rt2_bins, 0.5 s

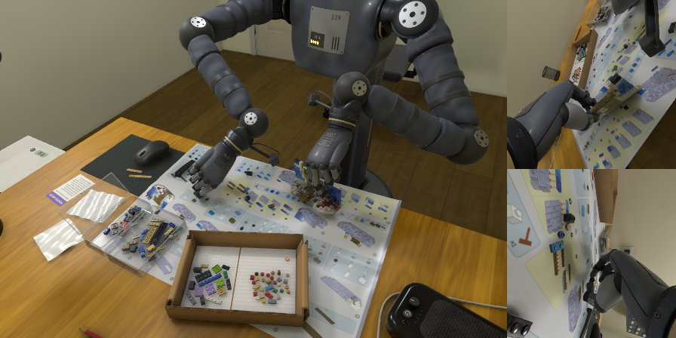R 635 -46 8, 32 -64 -70, 91 41 4, 4, tips 18 32 107, 18 59 109, 6 44 67, -10 41 59, -21 40 54. L 489 239 59, 4 26 -97, -99 17 0, 3, tips 16 -38 124, 23 -55 125, 5 -57 126, -10 -43 56, -22 -42 51. Camera 1018 526 611, -56 -54 -64, -65 76 -7

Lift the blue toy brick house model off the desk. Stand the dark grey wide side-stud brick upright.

0 128 128 126 108 120 128 254 128 128 128 128 128 128 128 128 128 128 128 128 128 128 128 128 129 117 127 128 150 255 128 128 128 128 128 128 128 128 128 128 128 128 128 128 128
